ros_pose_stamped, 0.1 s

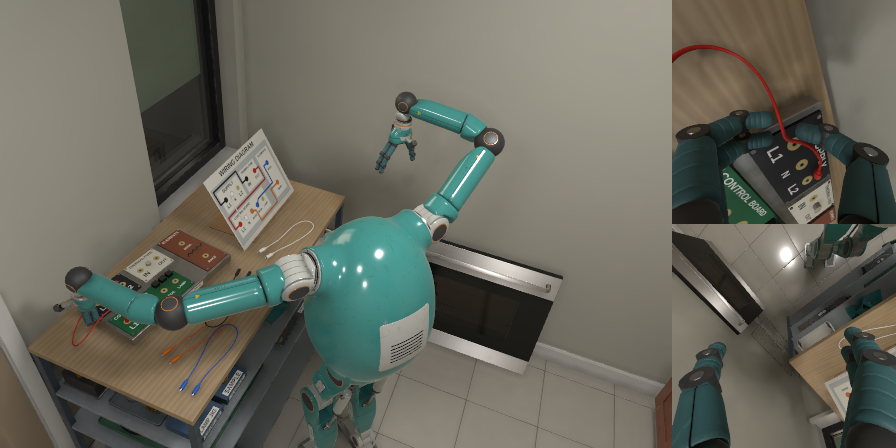R 319 -355 328, 0 0 -100, 0 100 0, 126, tips 0 -75 146, 12 74 147, -12 74 147. L 425 738 53, 38 3 -92, 92 8 38, 21, tips 0 20 129, 12 -18 131, -12 -18 131. Base. Camera -878 768 1386, 62 -45 -64, -55 -84 7
right_pose: {position: {x: 0.3190, y: -0.3549, z: 0.3283}, orientation: {x: 0.000, y: -1.000, z: 0.000, w: 0.000}}
right_gripper: {position: 0.1261}
right_thumb: {thumb_x: 0.0000, thumb_y: -0.0749, thumb_z: 0.1456}
right_index: {index_x: 0.0115, index_y: 0.0736, index_z: 0.1467}
right_middle: {middle_x: -0.0115, middle_y: 0.0736, middle_z: 0.1467}
left_pose: {position: {x: 0.4254, y: 0.7377, z: 0.0526}, orientation: {x: 0.664, y: 0.723, z: 0.142, w: 0.132}}
left_gripper: {position: 0.0212}
left_thumb: {thumb_x: 0.0000, thumb_y: 0.0199, thumb_z: 0.1292}
left_index: {index_x: 0.0115, index_y: -0.0185, index_z: 0.1308}
left_middle: {middle_x: -0.0115, middle_y: -0.0184, middle_z: 0.1308}
base: {forward: 0.0000, left: 0.0000, turn_left: 0.000}

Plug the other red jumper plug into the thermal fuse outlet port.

right_pose: {position: {x: 0.3189, y: -0.3547, z: 0.3293}, orientation: {x: 0.000, y: -1.000, z: 0.000, w: -0.001}}
left_pose: {position: {x: 0.4260, y: 0.7377, z: 0.0539}, orientation: {x: 0.663, y: 0.722, z: 0.143, w: 0.132}}
left_thumb: {thumb_x: 0.0000, thumb_y: 0.0201, thumb_z: 0.1295}
left_index: {index_x: 0.0115, index_y: -0.0192, index_z: 0.1308}
left_middle: {middle_x: -0.0115, middle_y: -0.0185, middle_z: 0.1308}
base: {forward: 0.0001, left: -0.0001, turn_left: 0.000}
